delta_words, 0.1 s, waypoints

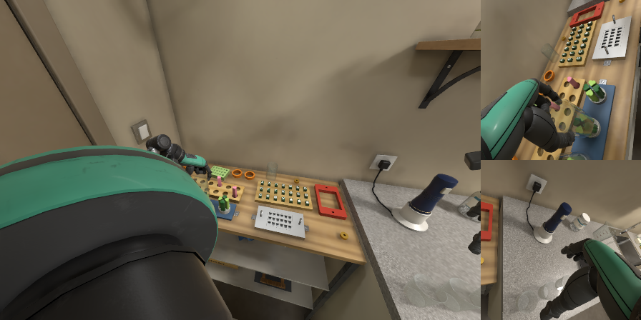R 492 311 192, 0 100 0, 78 0 63, 96, tips 15 -12 123, 21 106 124, 4 106 125, -13 107 122, -28 104 102. L -167 443 494, 0 100 -1, -86 0 -51, 34, tips 14 -13 124, 15 -81 125, 6 -45 62, -10 -42 56, -22 -41 51. Base. Head 51 34. Camera 612, 0 57 82, 100 1 0

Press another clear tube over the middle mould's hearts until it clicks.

R down 1 L down 16 tipaway 1 close 14t503470493i502530493m500500500r500500500l501501500 B500500500 E495501
